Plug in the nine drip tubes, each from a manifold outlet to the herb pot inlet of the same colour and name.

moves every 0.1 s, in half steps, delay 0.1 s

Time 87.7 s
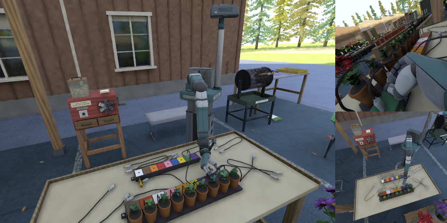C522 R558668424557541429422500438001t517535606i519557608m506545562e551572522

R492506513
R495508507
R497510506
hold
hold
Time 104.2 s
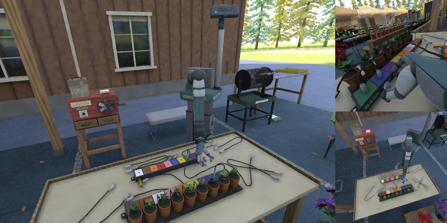C522 R552664440551562440424500435020t517522607i517571608m506543574e547552523

R516494429500496500500t500504500i500498500
R517496446t500505498i501490497m500500499
R517498466500498500500t500499500i500496500m500500501
R510498483500498500500t501502500i500498501
R505498495
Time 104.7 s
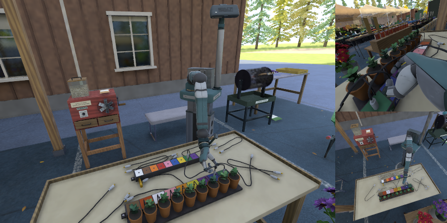C522 R556663426553562442426500433013t517526606i518564606m506543574e550557522

hold
Rt500505498i501493497m500500499
Rt500503500i501495500m500501500
R498500502t500503500i501495500
Rt500502501i500496501m500500501
R498500502t500503500i500495500
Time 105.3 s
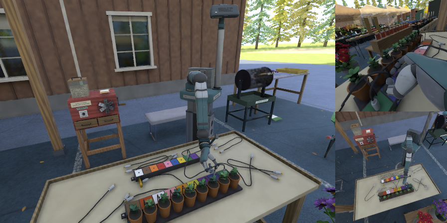C522 R557663426553562442426500433006t517531606i518560608m506544574e550557522

Rt500503500i500495500
Rt500503500i501495500
Rt500503500i501495500
Rt500503500i501495499
Rt500504500i500495499
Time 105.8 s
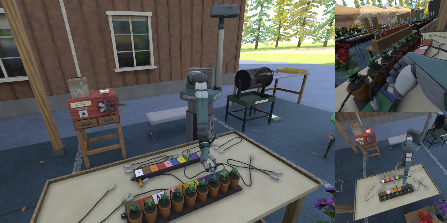C522 R556663427553562442426500433000t518535606i519554608m506543574e550557522

R501502496i500495499
R501504490t500504500i501495498
R501510492t501508495i502491494m500500498
R500516498t502516489i504484488m500500497
R500516502t503522484i505479482m500500497
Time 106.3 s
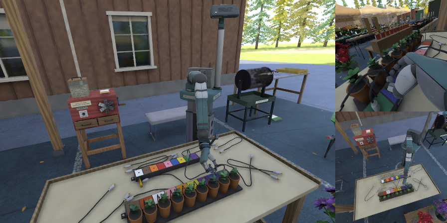C522 R556664425553562442426500433000t518537607i519552609m506543574e550559522

R500512502i505480484m500500497
Rt502521487i504481486m500500497
Rm500500497
Rm500500497
R502514500t502522486i504481485m500500497
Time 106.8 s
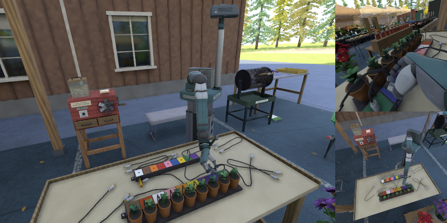C522 R556665425553562442426500433000t519538606i520550607m506543569e550559522

R504518503m500500497
R504522503m500500497
R504522501m500500497
Rm500501498
Rm500501498
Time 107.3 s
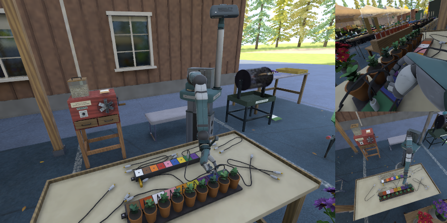C522 R557666425553561441426500433000t519538606i520550607m506543565e550561522

Rm500501499
Rm500501499
hold
R502522502
hold
R502514502
R502506502
R500506500
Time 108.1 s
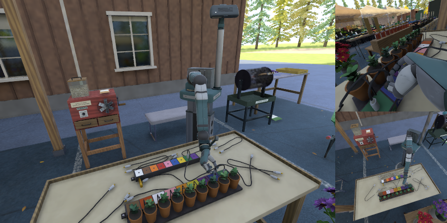C522 R557666425553561441426500433000t519538605i520550607m506545563e550561522

hold
hold
R502504500t502521486
R500500502t501513493i502491492m500499503
R493494509t499496500i499510499m500498507
R483482520500502500500t498483501i497524500m500498509
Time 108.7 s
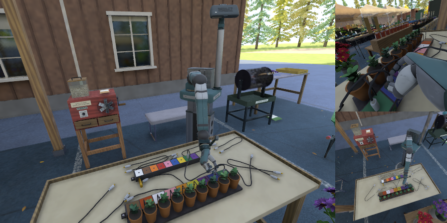C522 R557665425553562442426500433000t519538606i520550607m506545563e550560522

R473454533500504500500t498480502i497524501m500500505
R470426542500504502500i497519501m500500502
R488410545501496510500t499492500i499507500m500501504
R513412542504488519500
R543430538506476527500t500499499
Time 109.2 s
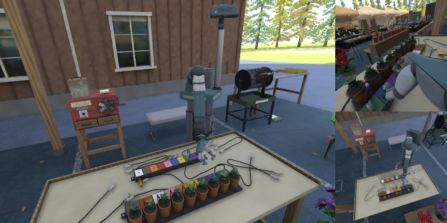C522 R551652434550563441425498434026t516519607i516576607m506543571e547543526

R566452535509468536500
R580476537509462540500
R586488538509458542500
R588496538507456541500
R588496538505454541500
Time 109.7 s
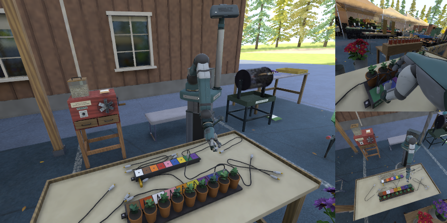C522 R566641444542581459450483415027t516518606i516576607m506544575e555528532

R587498540505454541500
R587498540505454541500
R587498540503452541500
R587498542501450540500
R587498542499450540500
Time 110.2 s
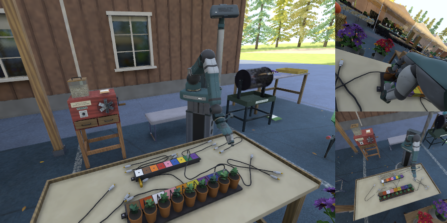C522 R587641455521595476497476403027t516518606i516576607m506544575e566522537

R587500544499450538500
R587504544497450538500
R585512542495450536500
R579534541495452534500
R574558538496456530500
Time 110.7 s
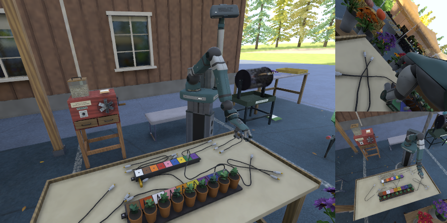C522 R608642466497597477547481414027t516518606i516576607m506544575e577520542

R566584535494458527500
R560600532495462524500
R556604532493464521500
R551596529493468519500
R539574523496476514500
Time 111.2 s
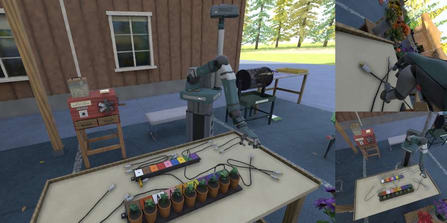C522 R624664474483594469578493438027t516518606i516576607m506544575e590535538

R526548516497484510500
R513524508
hold
R502500502500500500500
hold
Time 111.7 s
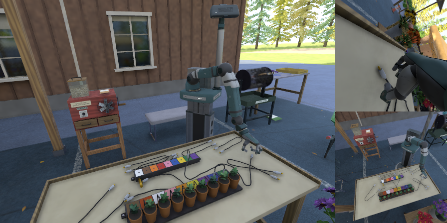C522 R629675477480591464586498449027t516518606i516576607m506544575e595545537

Rt500505500i500494500
R502506498500502498500t501511500i501488500
R506512497503504496500t501511500i501488500
R506518497t501508500i501488500
R504520497500502498500i501495500
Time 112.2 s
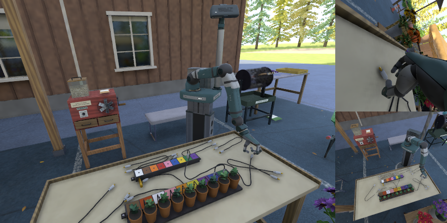C522 R630677477481592465585498448012t517527606i517565608m506544575e595546537

R502524500500502498500t501504500i501495500
R500524500t500505500i500496500
R500518500t499500500i500498500
R500510500t500499499i501496499m500500498
R500504500t500501498i501494498m500500497
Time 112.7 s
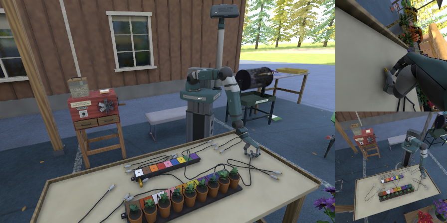C522 R631682477482592466585497447004t517532607i518559608m506544575e596552536

Rm500500497
Rt501504498i501495498m500500497
R500502500502502500500i501494498m500500497
R500502500509510495500m500500497
R498502500516522488500t500503498i501493497m500500497
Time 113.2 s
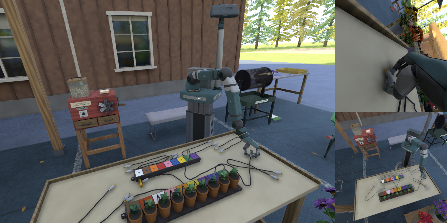C522 R631683477482593467584498446003t518533606i519557608m506544570e596552536

R498502500525536479500m500500497
R498504500530550472500m500500497
R498502500531556466500m500500497
R496502499527558465500
R496502499521558462500m500500497
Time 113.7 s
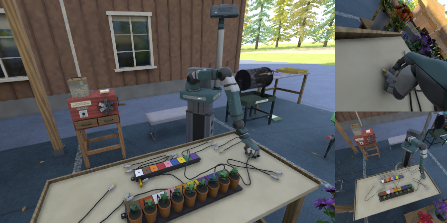C522 R631683478497600494557497418002t518534606i519557608m506544565e595552535

R496504499517558460500
R498504502514556455500t500501500i501494497m500501498
R498504502510554453500
R498504502505552450500t500500499
R498504502501548448500i500495497
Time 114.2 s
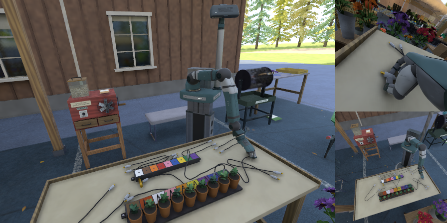C522 R632683478535594500508497400003t518534606i519557608m506545562e593553534

R497504504498538453500m500500501
R498504502499526466500t500502499i501494497
R498502502499514480500t500503498
hold
hold
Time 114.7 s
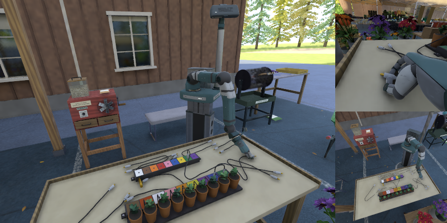C522 R633683478560579488482499402003t518533606i519556608m506545563e593559532

Rm500500499
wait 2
Rt500507496i501489494m500500501
Rt501515492i503483489m500500502
Rt502519488i505480485
Rm500500501
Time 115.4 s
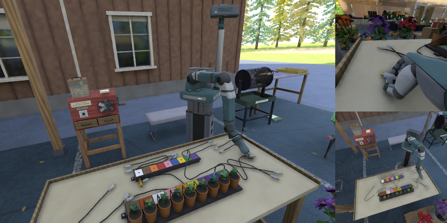C522 R633683478560579488482498402002t518533606i519556608m506545564e593559532

R500494500t502521487i505478484m500500499
R498478500498498502500
R493454495493494507500
R483428492488486517500
R474410486480480528500
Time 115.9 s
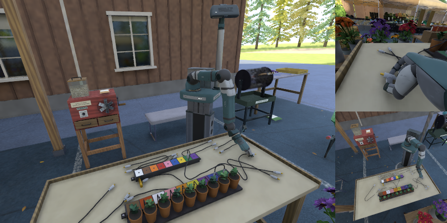C522 R631677477558581487485494401002t518534607i519556608m506545563e592555533

R464400483475472539500
R458396482472468547500
R456394482469468548500
R456392484469468548500
R456394484471468549500
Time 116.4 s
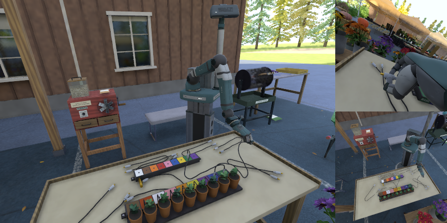C522 R620651473530593477518471406002t518534607i519556608m506545563e584531538

R456396484471468551500
R453396486471470551500
R453398488473470551500
R453402490473470553500
R451414489472470555500
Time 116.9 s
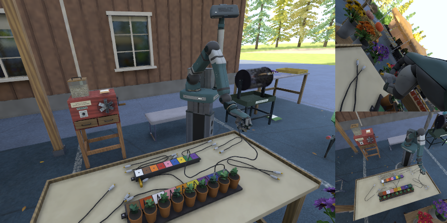C522 R607624468496590457557466425002t518534607i519556608m506545563e575510550

R449432489472472557500
R445454489472472557500
R441476490472474557500
R431492489477480553500
R417500487482490544500
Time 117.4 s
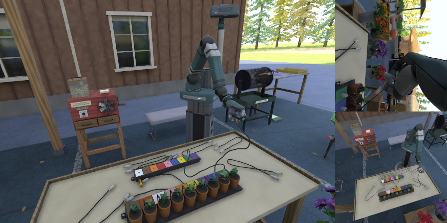C522 R593610465470567432585487449002t518534607i519556608m506545563e568501558

R401502487488502531500
R389502487494512517500
R383500488497520506500
R380500492500524502500
R379500496500524500500
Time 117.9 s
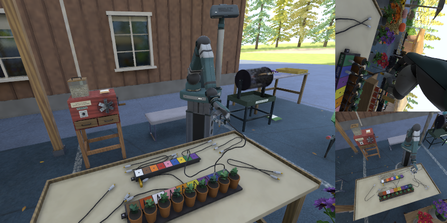C522 R566610462453555431583500444002t518534607i519556608m506545563e560501556

R379498500500524500500
R379498502500524500500
R378500506500524500500
R380504508500524500500
R383512513500522502500
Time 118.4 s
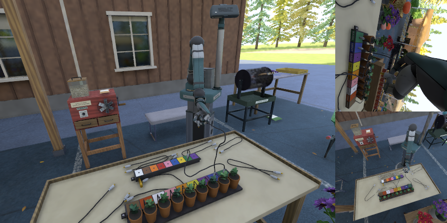C522 R535610463440555442569500428002t518534607i519556608m506545563e550501556

R395530514500520502500
R410554512500518500500
R426578510500516500500t501521487i505478483
R440596510500512500500
R450606509500510500500
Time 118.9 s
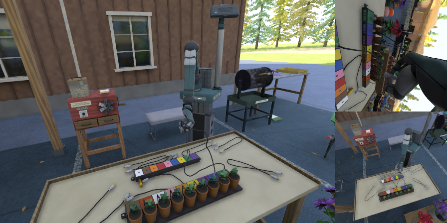C522 R512623466431555453557500418002t518534607i519556608m506545563e539508549

R454610510500508500500
R456610510500508502500
R458608511500508500500
R463602505500508500500
R473592494
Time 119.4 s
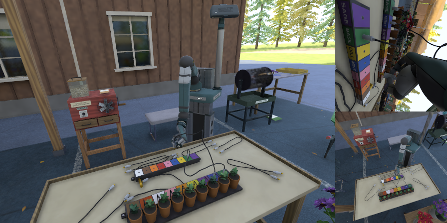C522 R500651468427555458550500413002t517534607i519556608m506545563e529531534

R489572480
R505548466500498500500
R513526461500496500500
R512512469500496500500
R511504481
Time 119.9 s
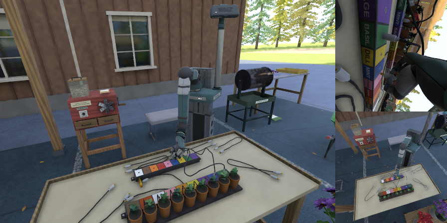C522 R499665461427554458551500414002t517534607i519556608m506545563e527547528

hold
hold
hold
hold
R500498500500500500500
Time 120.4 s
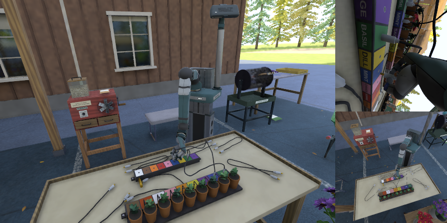C522 R500666460428555457551500414002t517534607i519556608m506545563e528548528

R500500500
R504504499
R508506497500498500500
R506506497
R502504498
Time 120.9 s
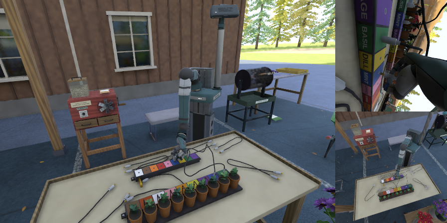C522 R501666459428554457552500415002t517534607i519556608m506545563e528549528

R500506500
R500508502
R501508506
R502508512
R501510510
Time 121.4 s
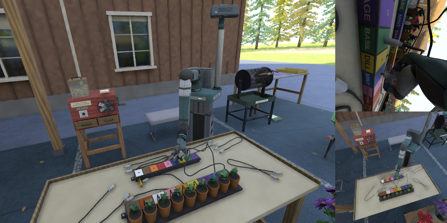C522 R501668460428554456552500415002t517534607i519556608m506545563e528550527

R499508504
R499508504
hold
hold
hold
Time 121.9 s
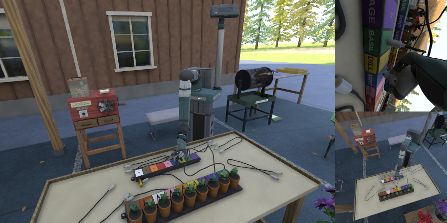C522 R501669460428554456552500415002t516534607i519556609m506545563e528551527

hold
hold
R499508506
R499514510
R498518512
R498524512
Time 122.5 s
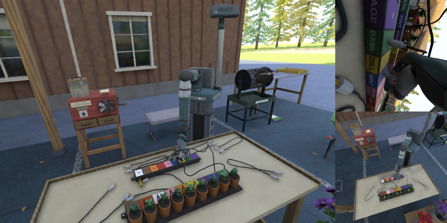C522 R501669461428554456552500414002t516534606i518556609m506545563e528552527

R498526512502500498500t504519489i506477481
R500524512
R500526512t505520487i505477483
R500526512
R501512510
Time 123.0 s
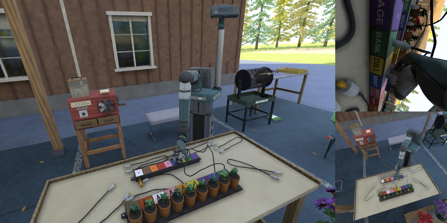C522 R501672461428554456551498414001t514535605i518557609m506545563e528555526

R501500508
R499498508
hold
hold
hold
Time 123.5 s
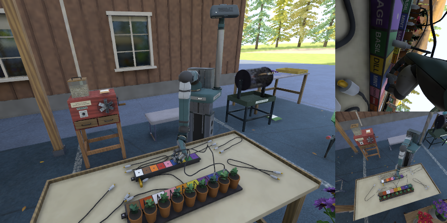C522 R501672461428555457551499414001t516535606i518557610m506545563e528554527

R499500506t502510494i502487492
R501498508t499500500i500499500
R510490513t499498500i498502500
R522478519502496500500t499495501i496503498
R533450525500494500500t500489500i498510497m500499503
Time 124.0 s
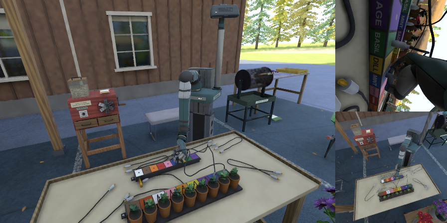C522 R502671462428555457552500414002t516535606i520560611m506545563e528552527

R540426532501496496500t499484502i497519497m500499506
R536406535504500488500t500490500i498515499
R524398535507506481500t501493500m500500506
R506400531510516469500i500501500m500500506
R494408527513526459500i500500499
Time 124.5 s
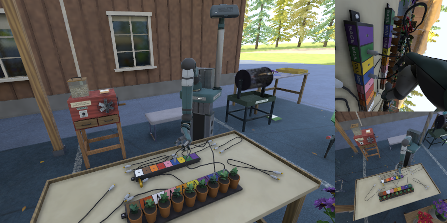C522 R510652470433561458552498415026t515520606i516577608m506544569e533531533

R487422518516532454500i500499499
R488436513516536454500
R489446509516536456500
R489452507515534460500
R491464505512528469500
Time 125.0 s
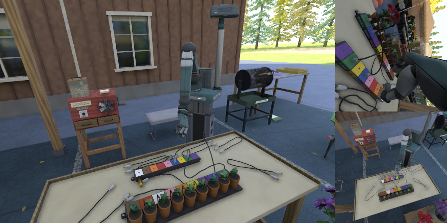C522 R509634476454587483525494403027t516518606i516576607m506544574e535509549

R496476503509518481500
R498490502
R498498500500502498500
R498500500
R498500500500500500500
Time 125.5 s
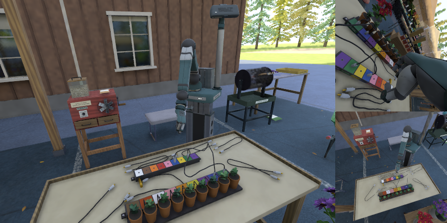C522 R509628477466594495510498401027t516518606i516576607m506544574e535504554

hold
R500500500
hold
hold
hold
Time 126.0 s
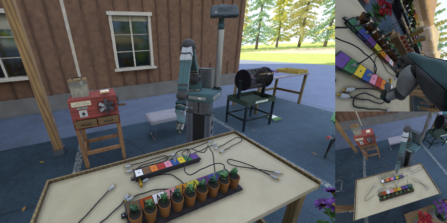C522 R509629477466594495510498401027t516518606i516576607m506544574e535504554

hold
hold
hold
hold
hold
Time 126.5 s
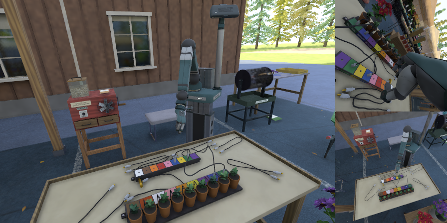C522 R509628477466594495510498401027t516518606i516576607m506544574e535504554

hold
R502502500
R515508506500496500500
R533514512500492502500
R560524522499484504500
R583532531499476506500
